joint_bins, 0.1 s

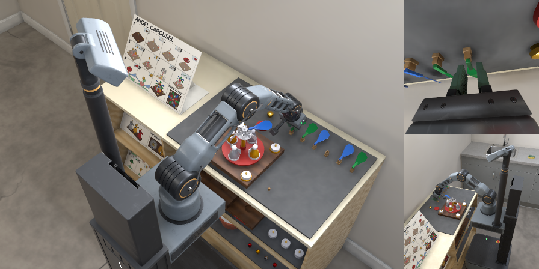R joints 5 52 80 5 25 -10, 676 -50 51, 40 0 -92, -1 100 0, 22. Torso joints 496. Base. Camera -457 -639 1421, 46 46 -76, 69 -72 -2

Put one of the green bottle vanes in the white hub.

128 128 128 128 128 128 16 128 128 128 128
